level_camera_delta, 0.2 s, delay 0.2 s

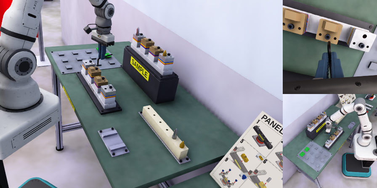R -125 537 1154, -1 100 -1, -75 0 66, 5. Base. Camera 691, 7 53 84, 99 -13 0

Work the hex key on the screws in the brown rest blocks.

R501505499500497500495 B500500500
